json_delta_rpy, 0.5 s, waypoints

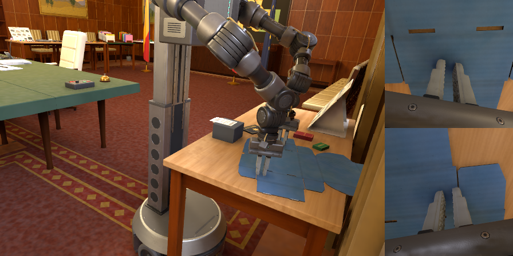R 498 -186 15, 1 0 -100, -89 -46 0, 13. L 455 146 15, 0 0 -100, -100 -10 0, 13. Base. Camera 781 -1012 469, -55 76 -35, 79 61 7

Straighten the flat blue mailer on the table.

{"right": {"position": {"x": -53.7, "y": -0.1, "z": -2.2}, "rotation": {"roll": 0.1, "pitch": 0.3, "yaw": -9.9}}, "left": {"position": {"x": 6.6, "y": 1.7, "z": -2.2}, "rotation": {"roll": 0.1, "pitch": 0.1, "yaw": -8.6}}, "base": {"forward": -0.1, "left": 0.0, "turn_left": 0.0}}
